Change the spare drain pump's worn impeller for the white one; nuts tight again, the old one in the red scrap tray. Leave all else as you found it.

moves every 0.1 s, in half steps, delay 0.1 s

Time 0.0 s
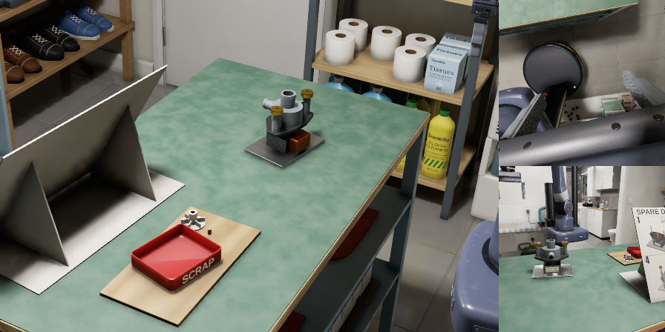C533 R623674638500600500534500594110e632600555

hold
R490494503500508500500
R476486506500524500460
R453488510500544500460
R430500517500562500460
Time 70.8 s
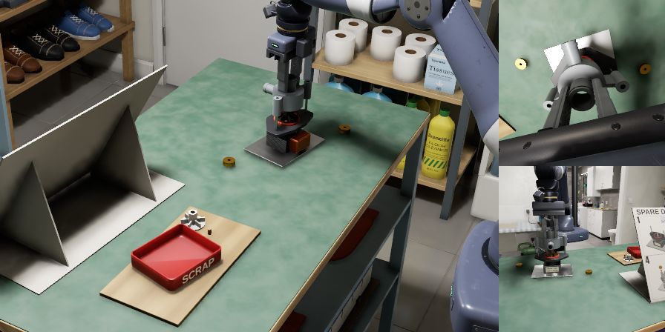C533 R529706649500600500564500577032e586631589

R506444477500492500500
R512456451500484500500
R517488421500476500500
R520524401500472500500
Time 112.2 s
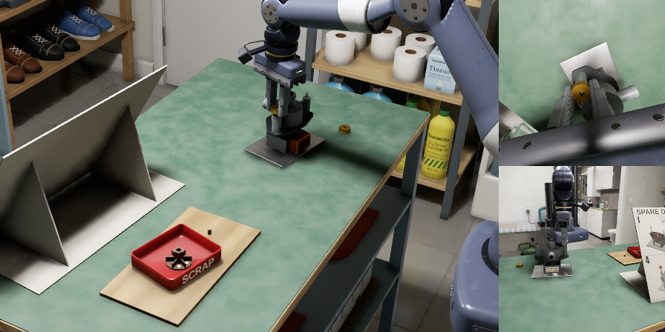C533 R523716636500600500441500581024e582630583

R503500499500618500500
R502500501500616500500
R502500501500616500500
R502500501500620500500
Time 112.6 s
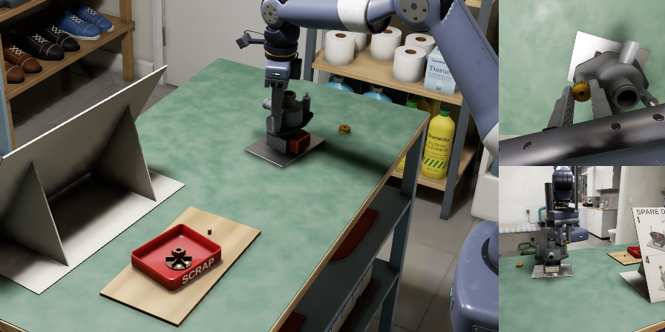C533 R523716636500600500526500597024e582630583

R502500501500618500500
R502500501500616500500
R502500501500620500500
R502500501500618500500
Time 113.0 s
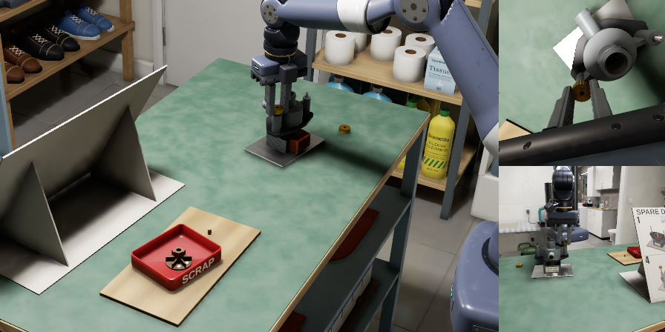C533 R523716636500600500592500540024e582630583

R502500501500618500500
R502500501500616500500
R502500501500618500500
R502500501500618500500
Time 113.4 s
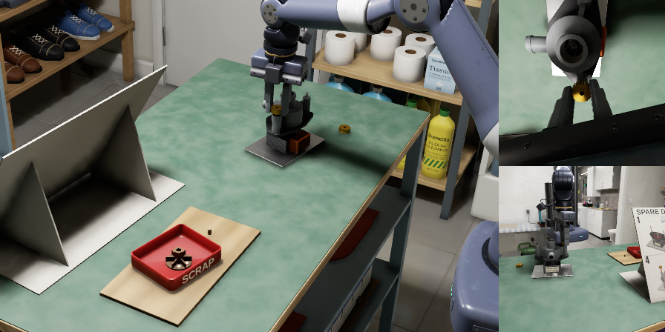C533 R523716636500600500589500454024e582630583

R502500501500618500500
R503500499500618500500
R503500499500618500500
R503500499500614500500
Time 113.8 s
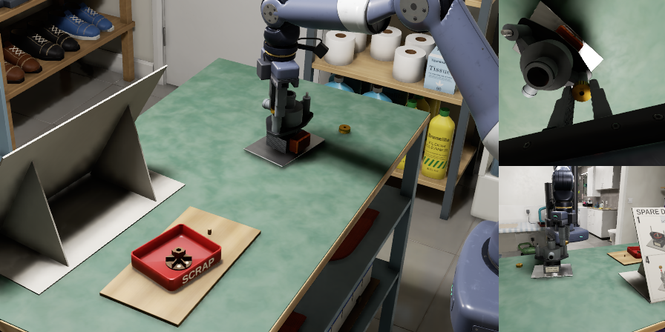C533 R522716636500600500520500402024e582630583

R503500499500582500500
R503500499500552500511
R503500499500524500500
hold
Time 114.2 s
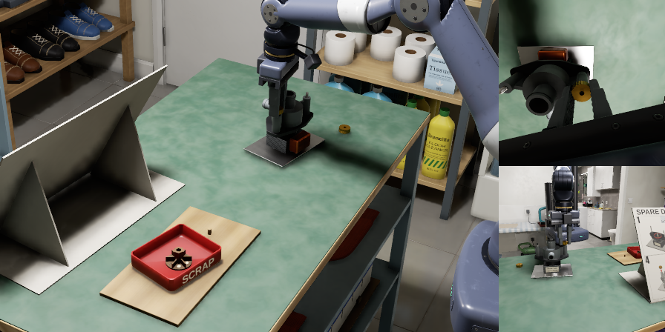C533 R523717636500600500457500410025e582630583

hold
R502498501500492500500
R502498501500450500500
R503498499500406500500
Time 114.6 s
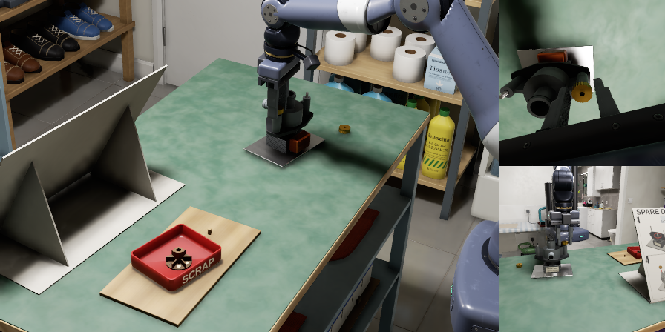C533 R523717636500600500456500410035e582630584

R501496498500386500500
R501496498500382500500
R503498499500382500500
R503500499500382500500
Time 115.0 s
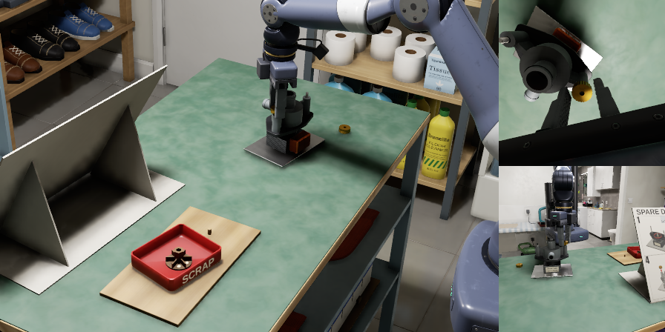C533 R523717636500600500533500406035e582630583

R502498501500382500500
R500498500500384500500
R501498498500382500500
R503498499500382500500
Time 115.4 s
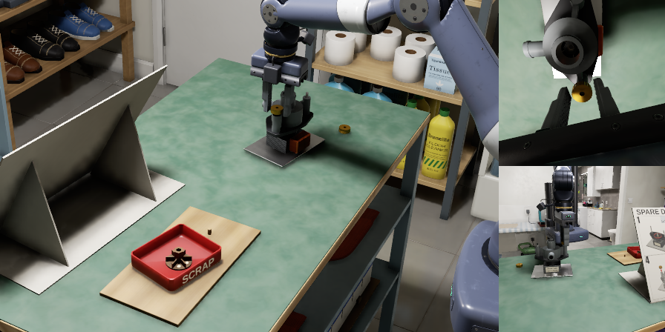C533 R523717636500600500594500466035e582630583

R503498499500382500500
R503500499500384500500
R503498499500384500500
R503498499500382500500
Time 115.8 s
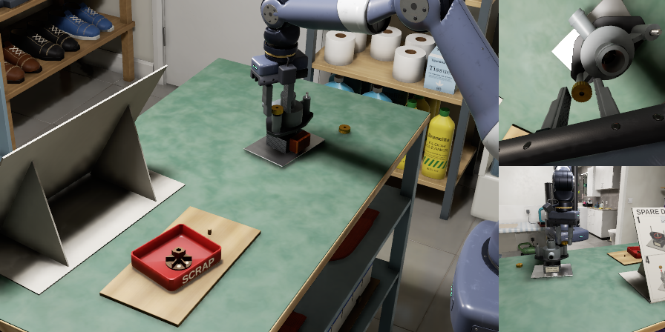C533 R523717636500600500585500553035e582630583

R503498499500380500500
R503500499500386500500
R503498499501384498500
R501498498501384498500
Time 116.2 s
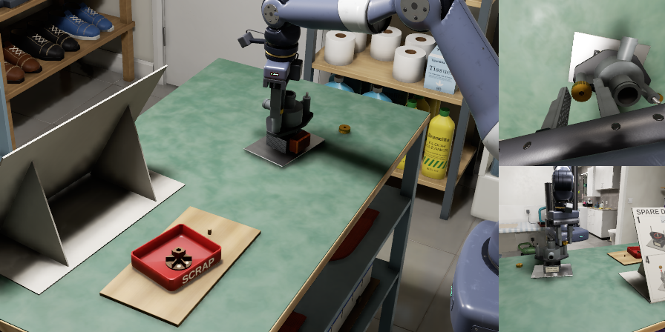C533 R523717636499600500512500599035e582630583

R500498500500384500500
R502498501500384500500
R503498499500382500500
R501498498500384500500
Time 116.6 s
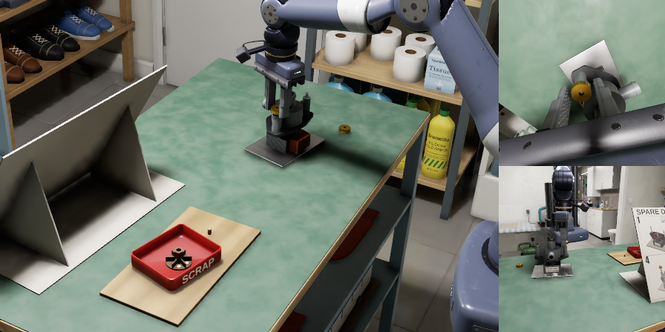C533 R523717636500600500430500571035e582630583

R503498499500384500500
R503500499500388500500
R503498499500418500500
R500498500500448500465
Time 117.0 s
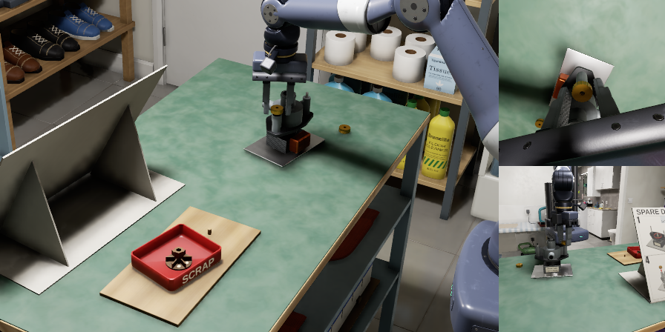C533 R523717636500600500400500493035e582630583

R500498500500476500500
hold
R503498499
hold
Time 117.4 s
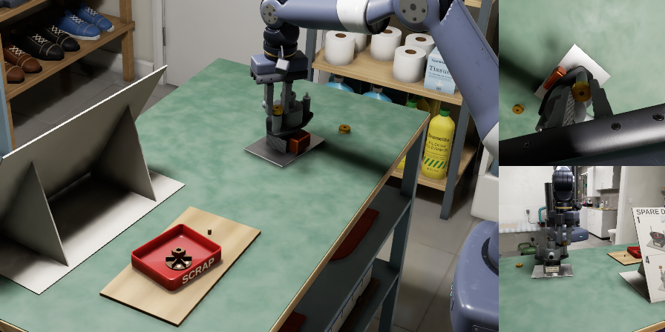C533 R522717636500600500405500469025e582630584

hold
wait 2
R503498499500550500500
R503498499502600501500
R503498499502614501500
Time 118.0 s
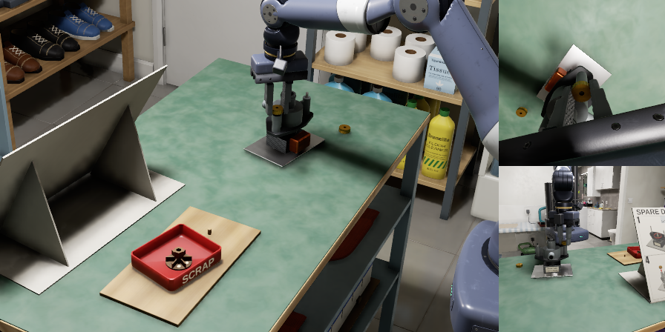C533 R523717636500600500401500485024e582630584

R503498499500616500500
R503498499500618500500
R503498499500620500500
R503498499500618500500
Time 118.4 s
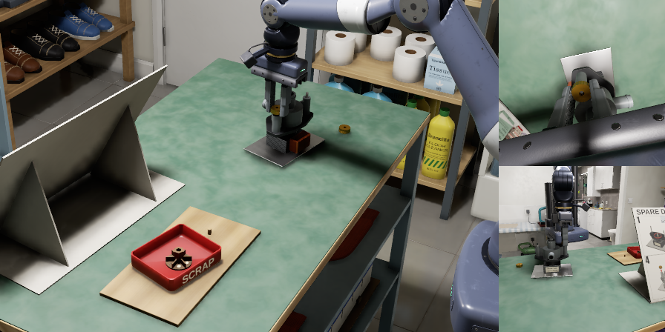C533 R523717636500600500425500566024e582630583

R501498498500618500500
R501498498502616501500
R500498500502620501500
R502498501500618500500
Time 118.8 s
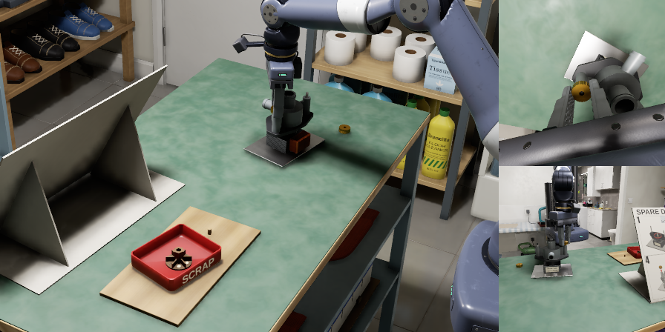C533 R523717636500600500505500600024e582630583

R502498501502616501500
R502498501502616501500
R502498501500616500500
R502498501502616501500
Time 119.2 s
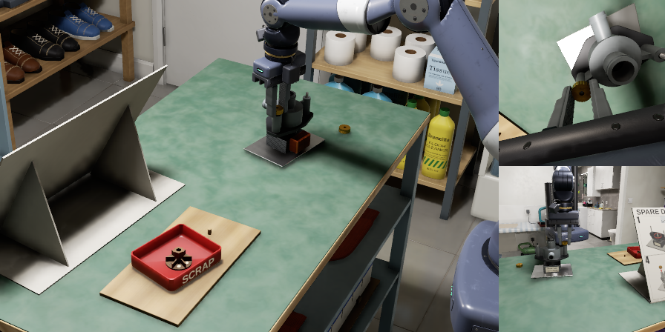C533 R523717636500600500581500559024e582630583

R502498501502616501500
R502498501500618500500
R502498501500620500500
R502498501500618500500
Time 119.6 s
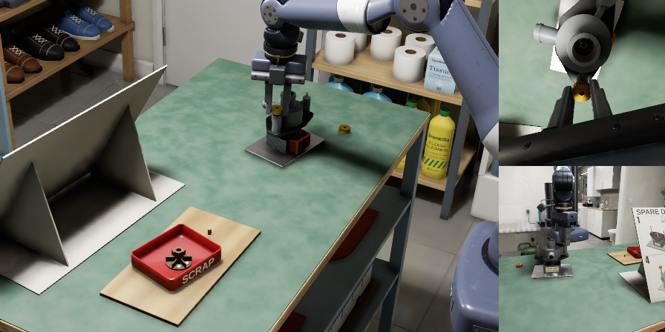C533 R522717636500600500597500475024e582630583

R502498501500618500500
R502498501502616501500
R502498501500618500500
R503498499500618500500
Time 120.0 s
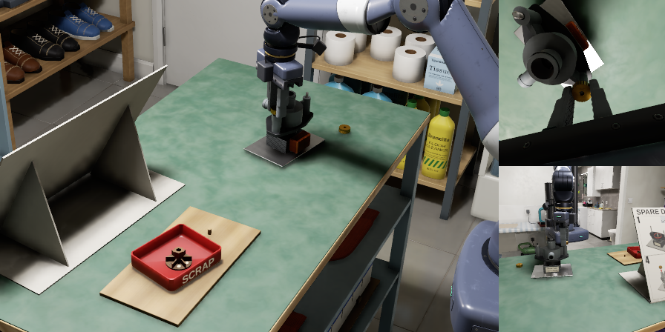C533 R522717636500600500541500409024e582630583

R503498499500612500500
R503498499500582500500
R503498499500550500511
R503498499500524500500
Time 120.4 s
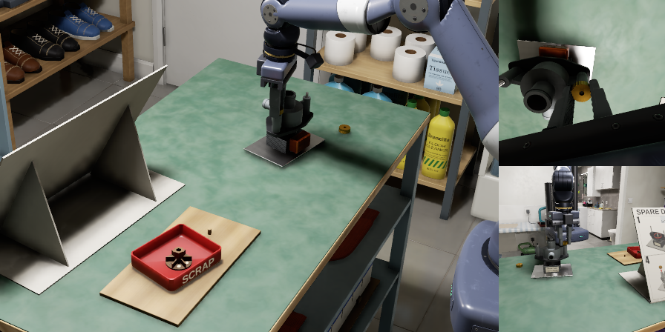C533 R522717636500600500464500407024e582630584

hold
hold
R503500499500492500500
R503500499500450500500
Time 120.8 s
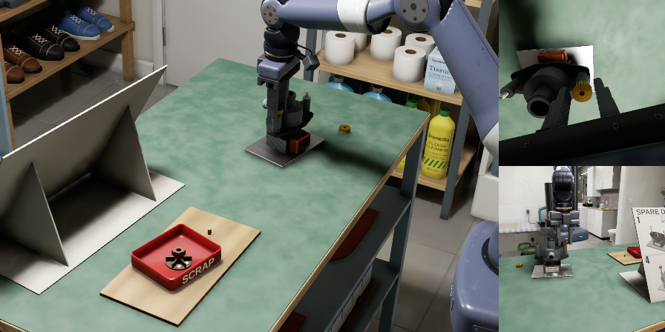C533 R523717636500600500454500411035e582630584

R503498499500406500500
R502498501500386500500
R502498501500382500500
R503498499500382500500
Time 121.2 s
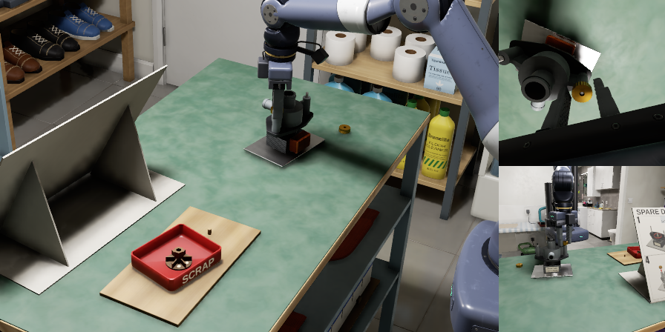C533 R523717636500600500512500401035e582630584

R501498498500384500500
R501498498500382500500
R503498499500382500500
R503498499500384500500
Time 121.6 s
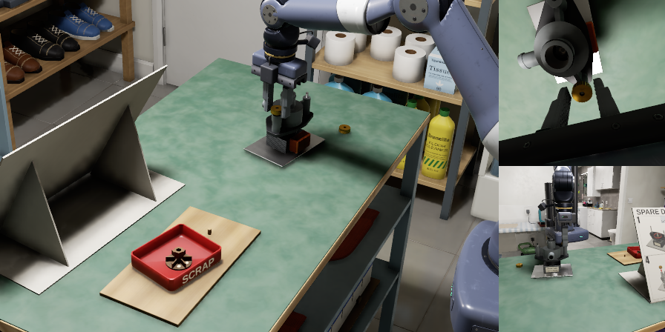C533 R523717636500600500585500447035e582630583

R503498499500384500500
R501498498500384500500
R503498499500382500500
R502500501500382500500
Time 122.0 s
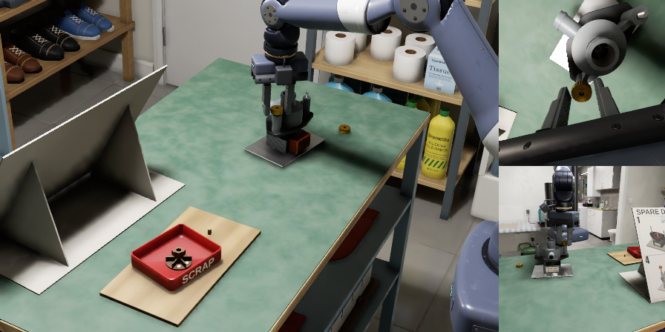C533 R523717636500600500595500532035e582630583

R502500501500384500500
R501498498500382500500
R503498499500382500500
R503498499500382500500
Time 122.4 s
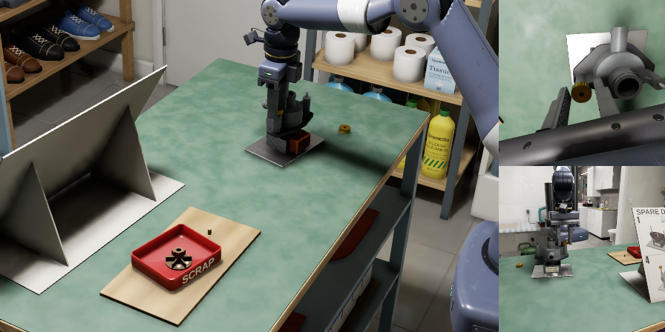C533 R522717636500600500534500594035e582630583

R503498499501382498500
R503498499501384498500
R501498498500384500500
R501498498500384500500
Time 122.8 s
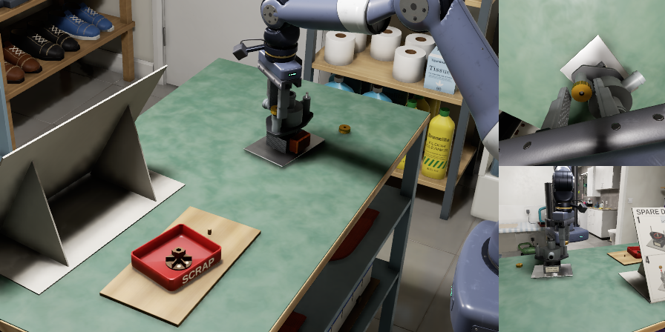C533 R523717636500600500448500585035e582630583

R503498499500382500500
R503498499500384500500
R502498501500388500500
R502498501500416500500
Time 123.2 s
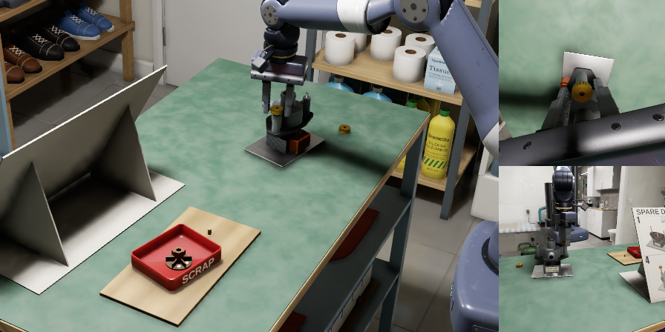C533 R523717636500600500401500514035e582630583

R503500499500448500465
R503498499500476500500
R501498498
hold
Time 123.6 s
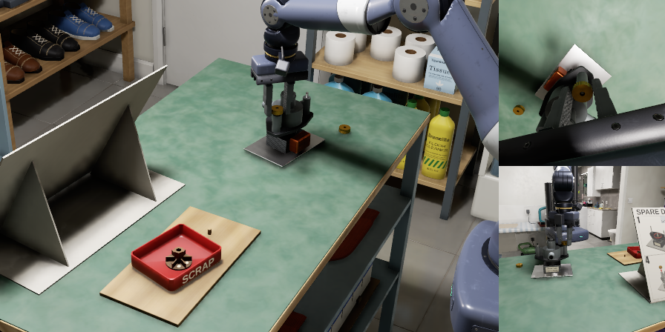C533 R523717636500600500405500469027e582630583

hold
hold
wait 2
R503498499500550500500
R503498499500600500500
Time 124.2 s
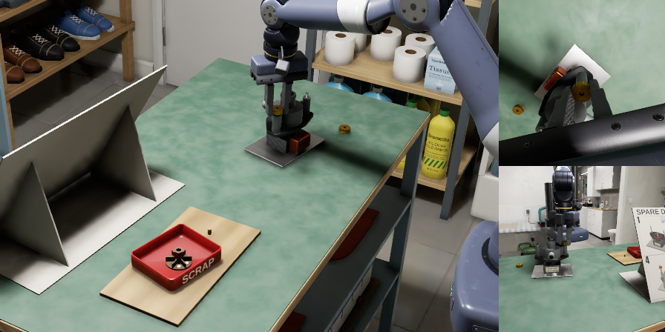C533 R523717636500600500405500469024e582630583

R503498499500614500500
R502498501500618500500
R502498501502618501500
R502498501502618501500
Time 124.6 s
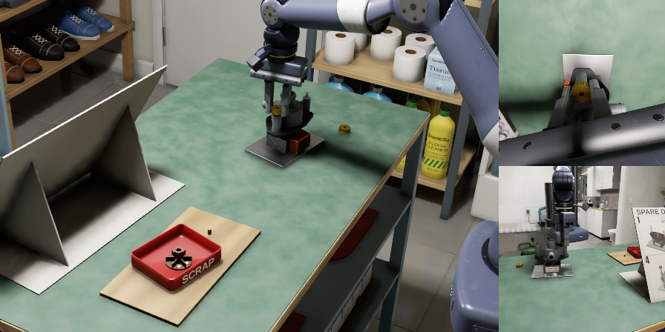C533 R523717636500600500412500548024e582630584

R502498501502618501500
R502498501502618501500
R502498501502618501500
R502500501502616501500
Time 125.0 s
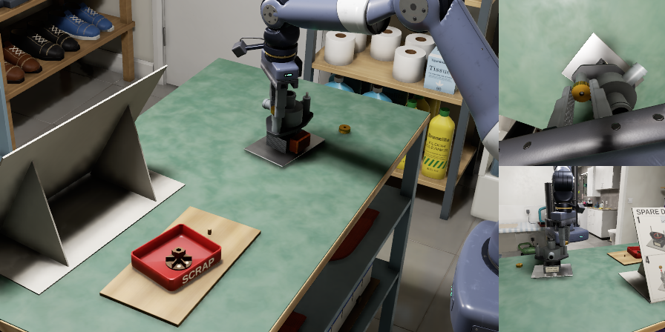C533 R523717636500600500483500598024e582630584

R502500501502618501500
R502500501502618501500
R502500501502620501500
R502500501500620500500
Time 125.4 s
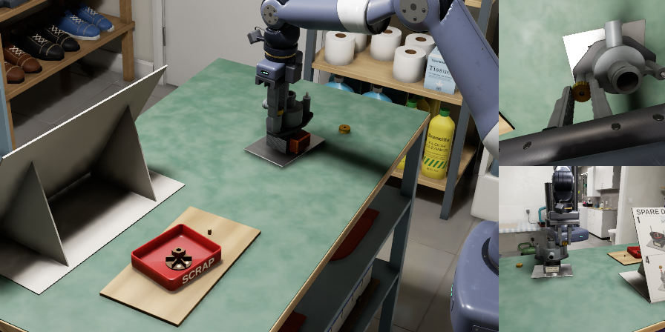C533 R523717636500600500565500576024e582630584

R502500501500618500500
R502500501500618500500
R502500501500620500500
R502500501500616500500
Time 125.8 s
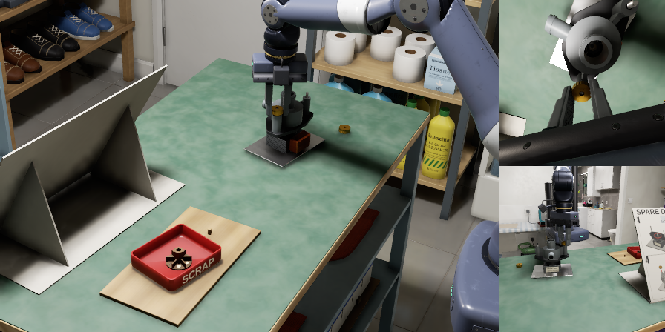C533 R523717636500600500600500496024e582630584

R502500501500616500500
R502500501500616500500
R502500501500616500500
R502500501500618500500
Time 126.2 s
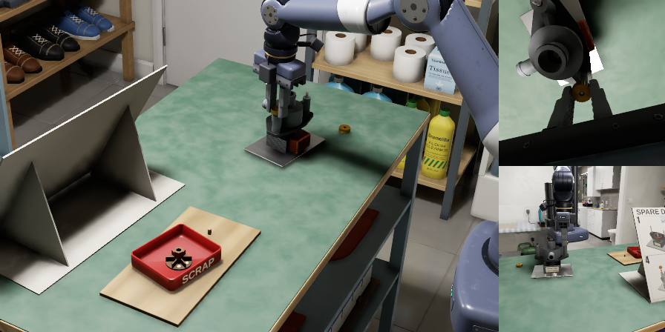C533 R523717636500600500560500420024e582630584

R502500501500618500500
R502500501500612500500
R502500501500584500500
R502500501500550500511
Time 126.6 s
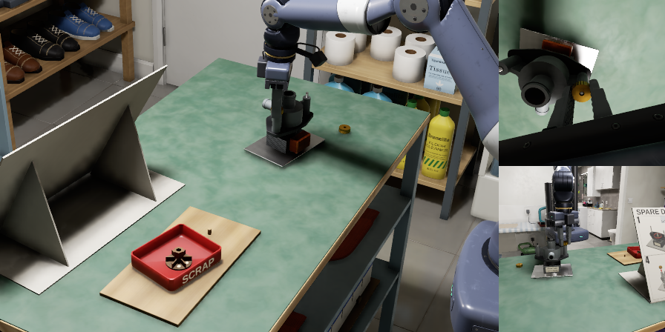C533 R523717636500600500477500403024e582630584

R503500499500522500500
hold
hold
R503498499500492500500
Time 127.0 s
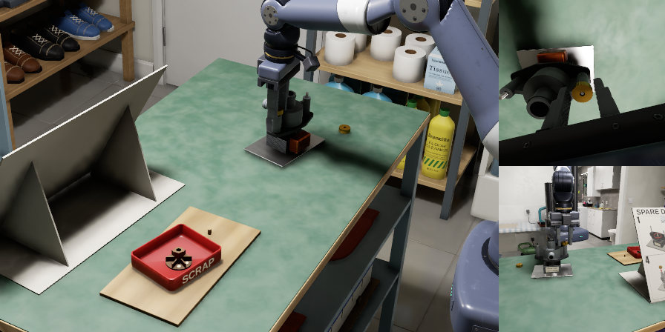C533 R523717636500600500454500411035e582630584

R503498499500454500500
R501498498500414500500
R501498498500396500500
R502498501500392500500
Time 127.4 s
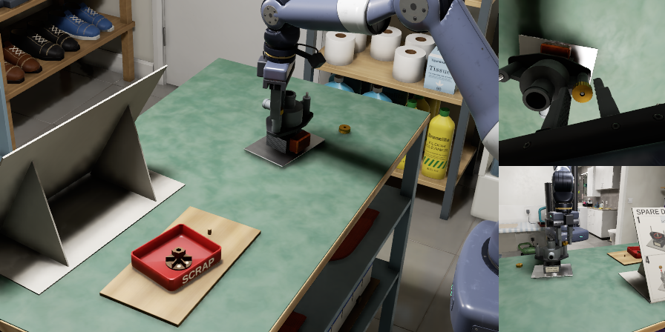C533 R523717636500600500487500401035e582630583

R502498501500390500500
R503498499500392500500
R503498499500390500500
R503498499500392500500
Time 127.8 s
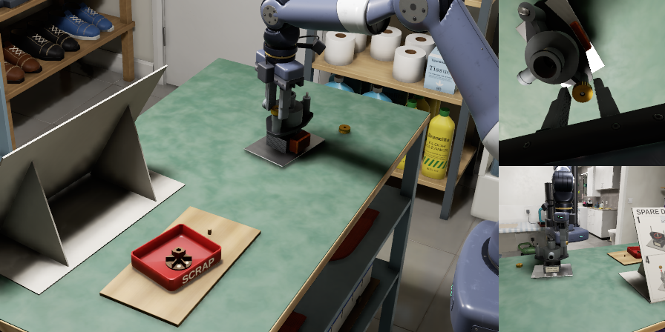C533 R523717636500600500565500424035e582630584

R501498498500392500500
R501498498500390500500
R503498499500388500500
R503498499500390500500
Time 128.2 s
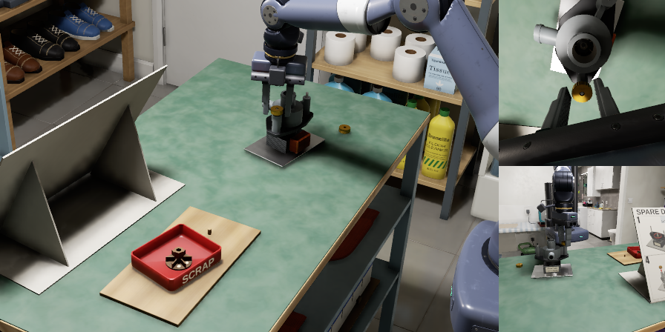C533 R522717636500600500600500496035e582630583

R503498499500392500500
R502500501500392500500
R502500501500394500500
R501498498500390500500
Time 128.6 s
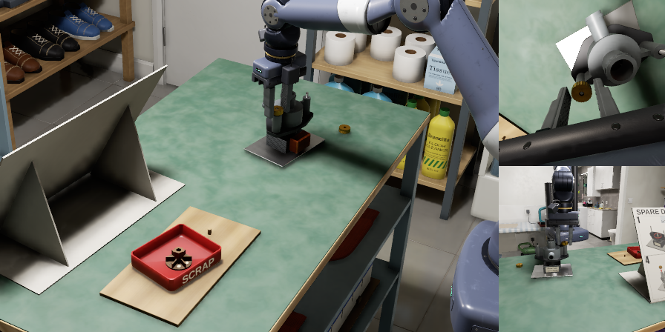C533 R523717636500600500570500571035e582630583

R501498498500390500500
R503498499500390500500
R503498499500390500500
R503498499500390500500
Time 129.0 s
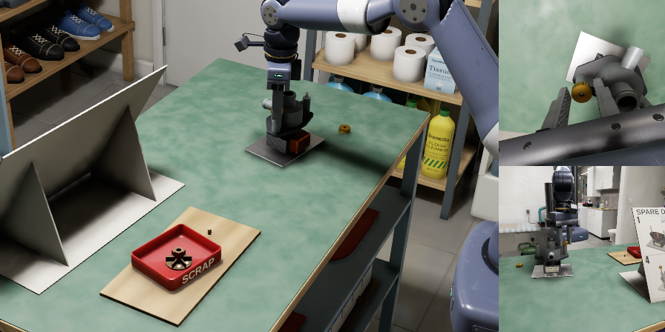C533 R523717636500600500495500600035e582630584

R503498499500392500500
R502498501502396501500
R502498501502420501500
R501498498500452500465
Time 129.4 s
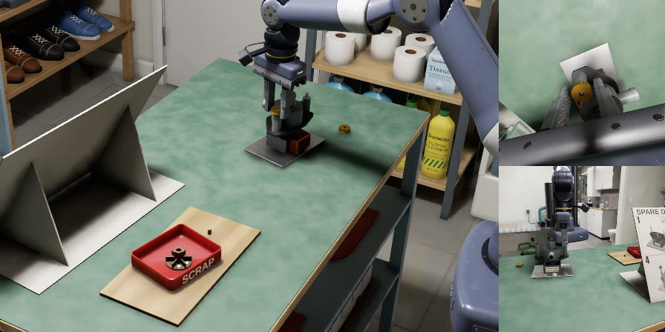C533 R523717636500600500423500564035e582630584

R501500498500476500500
hold
R503498499
hold
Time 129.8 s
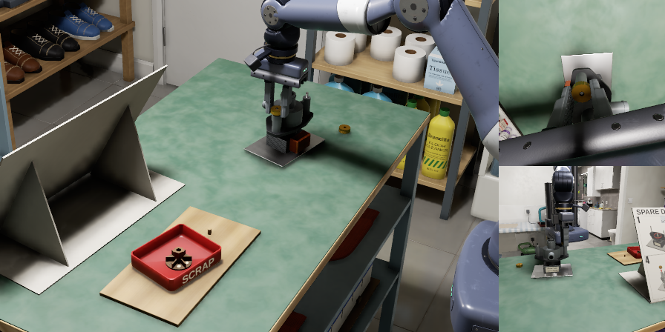C533 R523717636500600500411500545025e582630584

hold
R503498499500546500500
R503498499500592500500
R503498499500606500500
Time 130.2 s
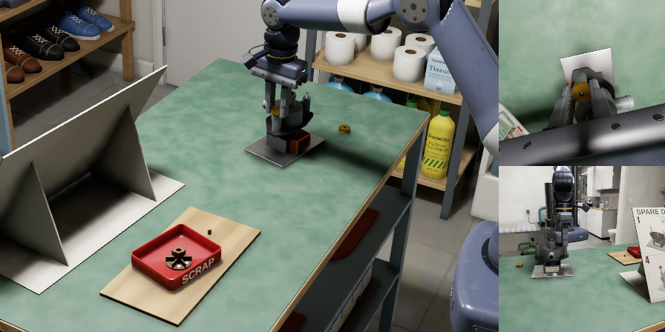C533 R523717636500600500424500566024e582630583

R503498499500606500500
R502500501500606500500
R502500501500608500500
R502500501500608500500
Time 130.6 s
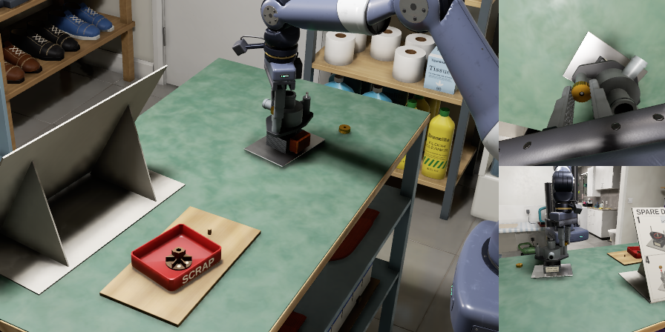C533 R523717636500600500495500600024e582630584

R502500501500608500500
R502500501500606500500
R502500501500608500500
R502500501500608500500
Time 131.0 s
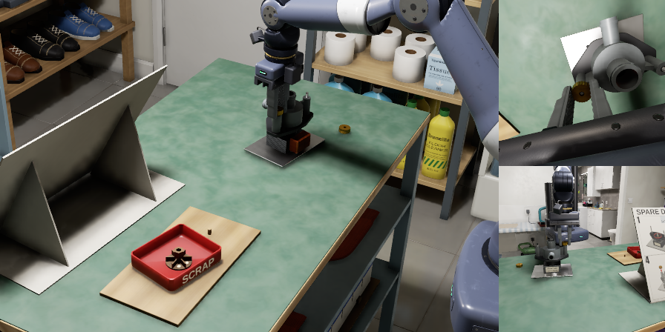C533 R523717636500600500570500571024e582630584

R502500501500604500500
R502500501500608500500
R502502501500608500500
R502502501500608500500
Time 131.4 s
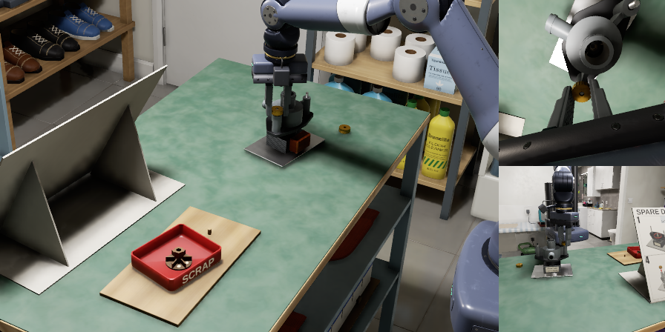C533 R523717636500600500600500499024e582630584

R502502501500608500500
R502502501500608500500
R502502501500606500500
R502502501502610501500
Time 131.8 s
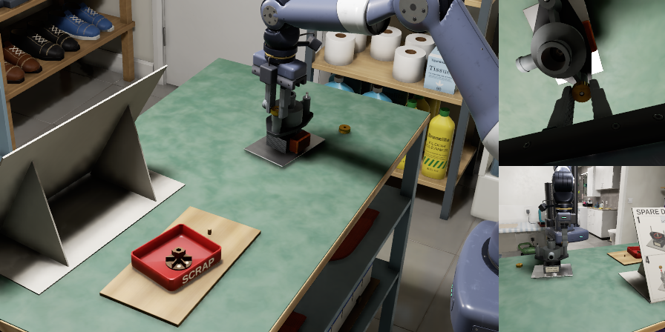C533 R523717636500600499568500427024e582630584

R502502501502612501500
R502502501500610500500
R502502501500604500500
R502502501500580500500
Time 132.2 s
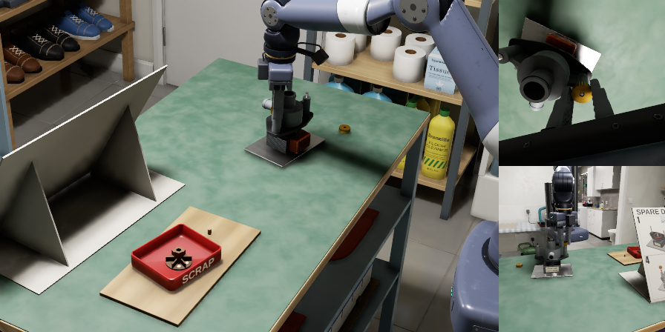C533 R523718636500600500493500400026e582630584

R502502501500550500500
R502502501500528500500
hold
hold
